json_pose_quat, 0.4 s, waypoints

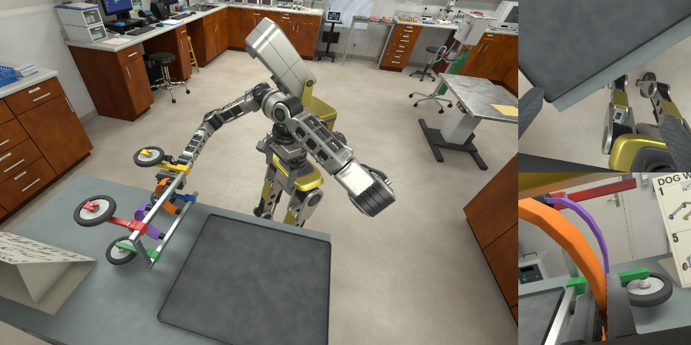R 619 -36 178, 71 70 -1, 70 -71 1, 6. L 267 240 388, 0 0 -100, 0 -100 0, 110. Base. Camera 616 678 883, -39 -63 -67, -87 50 5
{"right": {"position": [0.619, -0.036, 0.178], "rotation": [0.264, -0.655, -0.271, -0.654], "gripper": 0.006}, "left": {"position": [0.267, 0.240, 0.388], "rotation": [0.001, 1.000, 0.001, 0.000], "gripper": 0.110}, "base": [0.000, 0.000, 0.000]}

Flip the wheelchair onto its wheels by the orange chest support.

{"right": {"position": [0.619, -0.030, 0.190], "rotation": [0.406, -0.690, -0.123, -0.587], "gripper": 0.000}, "left": {"position": [0.266, 0.240, 0.388]}}
